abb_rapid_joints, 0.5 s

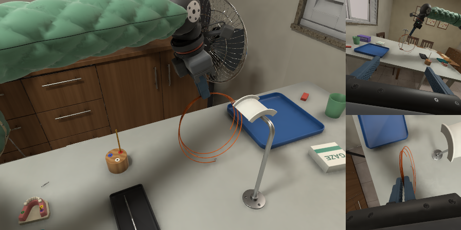R joints -39 137 45 91 -64 69 28, 865 -339 1106, 31 4 -95, 11 -99 0, 6. L joints 108 59 -106 104 5 34 -88, 809 164 1076, 21 -97 -7, -98 -21 1, 110. Torso joints 475. Camera 687 -840 1438, 15 78 -61, 98 -22 -3
T_ROB_R: MoveAbsJ [-39.1,137.2,45.4,91.2,-63.7,68.8,28.0], vmax, fine, tool0;
T_ROB_R: g_MoveTo 6.4;
T_ROB_L: MoveAbsJ [108.1,58.7,-105.6,104.0,5.3,33.8,-88.3], vmax, fine, tool0;
T_ROB_L: g_MoveTo 110.0;
Set_torso [474.5];

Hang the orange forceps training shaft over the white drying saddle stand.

T_ROB_R: MoveAbsJ [-37.8,134.9,48.2,87.2,-66.3,66.0,22.1], vmax, fine, tool0;
T_ROB_R: g_MoveTo 6.7;
T_ROB_L: MoveAbsJ [108.2,58.6,-105.7,104.0,5.3,33.8,-88.3], vmax, fine, tool0;
